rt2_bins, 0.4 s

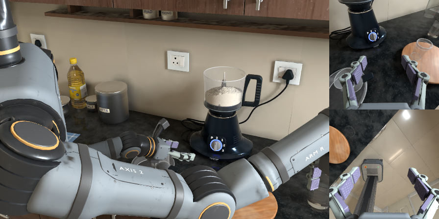R 642 -217 290, 0 0 -100, 0 -100 0, 106. L 495 274 158, 86 24 -45, 27 -96 1, 82. Camera 149 -611 801, 27 85 -45, 95 -32 -3

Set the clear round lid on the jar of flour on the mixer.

0 128 128 128 128 128 128 0 85 163 101 131 120 180 58
